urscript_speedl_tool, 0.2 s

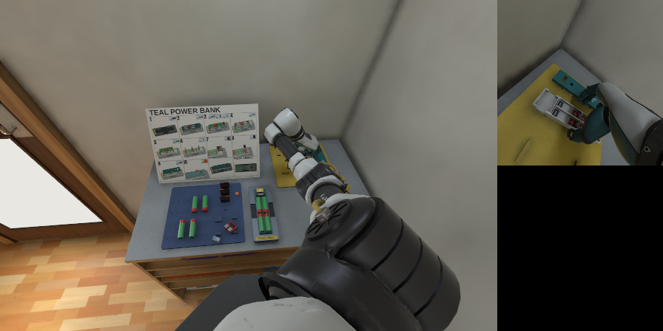R 240 646 637, 0 100 0, 100 0 9, 60, tips 15 9 125, 24 84 126, 6 84 126, -10 40 67, -21 39 60. Base. Head -46 48. Camera 1523, 0 75 66, 100 0 0

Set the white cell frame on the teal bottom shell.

speedl(in_tool([-0.005, 0.002, 0.044, 0.00, 0.00, 0.00]), a=5)
rq_move(95)
set_thumb([0.000, 0.000, 0.000])
set_index([0.000, 0.000, 0.000])
set_middle([0.000, 0.000, 0.000])
set_ring([0.000, 0.000, 0.000])
set_little([0.000, 0.000, 0.000])
set_base([0.000, 0.000, 0.00])
set_head([0.00, 0.00])
